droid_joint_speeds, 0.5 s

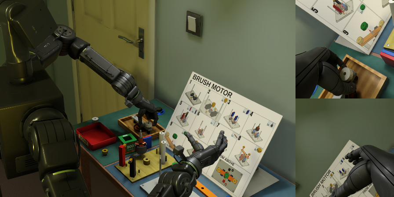R joints -6 53 -3 125 30 -6 118, 505 -220 250, 42 89 16, 90 -43 1, 81, tips 13 -10 103, 18 89 104, 3 90 105, -11 90 102, -24 88 86. L joints 100 52 -125 109 51 -41 65, 534 206 53, -3 1 -100, -97 25 3, 22, tips 13 -15 105, 12 -63 105, 5 -37 62, -9 -34 54, -18 -33 48. Torso joints 670. Base. Camera -98 -1059 884, 40 80 -45, 90 -45 0

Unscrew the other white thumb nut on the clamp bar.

[0.00, 0.00, 0.00, 0.00, 0.00, 0.00, 0.00, 0.00, 0.000, 0.000, 0.000, 0.000, 0.000, 0.000, 0.000, 0.000, 0.000, 0.000, 0.000, 0.000, 0.000, 0.000, 0.000, -0.49, 0.01, 0.67, -0.62, 2.06, -0.38, -3.40, 0.73, 0.000, 0.000, 0.000, 0.000, 0.000, 0.000, 0.001, 0.000, 0.002, 0.000, 0.000, 0.002, 0.001, 0.000, 0.004, 0.002, 0.000, 0.000, 0.000]
